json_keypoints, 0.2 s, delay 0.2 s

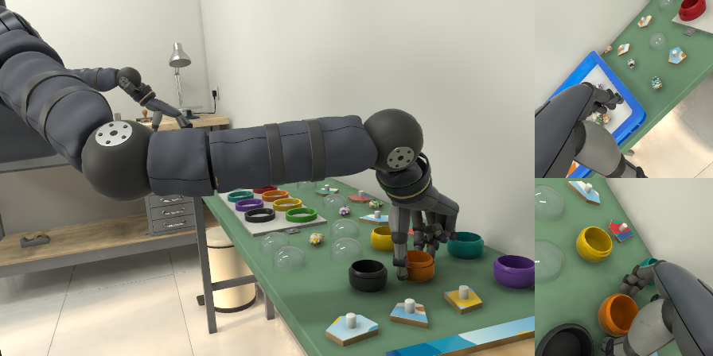R 531 -605 24, 0 0 -100, 94 34 0, 65, tips 16 7 124, 24 86 125, 6 87 125, -10 40 66, -21 39 59. L 470 310 135, 0 0 -100, -91 42 0, 96, tips 15 12 123, 21 -106 124, 4 -106 125, -13 -107 122, -28 -104 102. Base. Camera 63 -1027 301, 47 85 -22, 86 -50 -8
{"right": {"points": [531.1, -604.6, 144.4, 491.5, -618.8, 24.3, 571.2, -590.2, 24.6], "thumb": [15.5, 6.7, 124.4], "index": [23.7, 85.9, 125.2], "middle": [6.2, 86.8, 124.9], "ring": [-9.7, 39.8, 65.5], "little": [-21.0, 38.7, 59.2]}, "left": {"points": [469.7, 309.1, 254.9, 417.5, 333.9, 134.8, 522.7, 285.1, 135.0], "thumb": [15.1, 12.0, 123.1], "index": [21.1, -105.7, 124.2], "middle": [4.0, -106.2, 125.3], "ring": [-12.5, -106.9, 121.6], "little": [-28.2, -104.4, 102.2]}, "base": [0.0, 0.0, 0.000]}

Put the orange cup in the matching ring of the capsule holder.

{"right": {"points": [531.2, -604.7, 145.1, 497.8, -616.9, 25.0, 565.4, -592.6, 25.2], "thumb": [15.1, 13.4, 124.4], "index": [23.7, 78.5, 125.3], "middle": [6.2, 79.7, 124.9], "ring": [-9.8, 39.9, 65.2], "little": [-20.6, 38.7, 59.2]}, "left": {"points": [469.6, 309.2, 254.8, 417.3, 334.0, 134.7, 522.6, 285.1, 134.9]}}
